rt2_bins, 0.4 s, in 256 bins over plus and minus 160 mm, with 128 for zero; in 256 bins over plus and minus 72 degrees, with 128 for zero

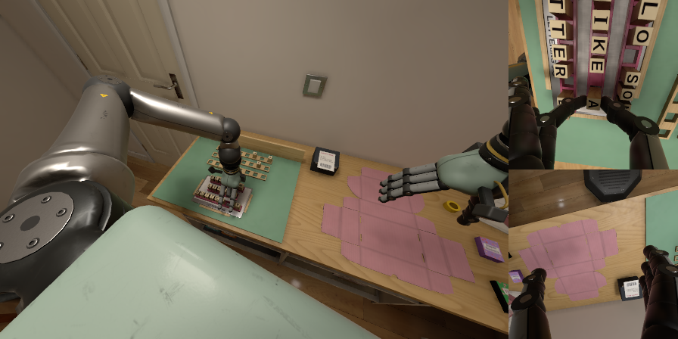R 436 -212 375, 0 0 -100, 0 100 0, 126, tips 0 -75 145, 23 74 147, 0 74 147, -23 74 147. L 404 286 70, -7 0 -100, 99 14 -7, 13, tips 0 17 144, 23 -89 140, 0 -14 146, -23 -84 143. Base. Head 28 53. Camera 121 36 713, 53 28 -80, 47 -88 0

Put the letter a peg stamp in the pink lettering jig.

0 128 128 128 128 128 128 0 128 128 128 128 128 128 128 128 128 128 128 128 128 128 119 128 128 128 224 128 135 130 128 128 128 128 118 131 128 132 130 128 128 128 128 128
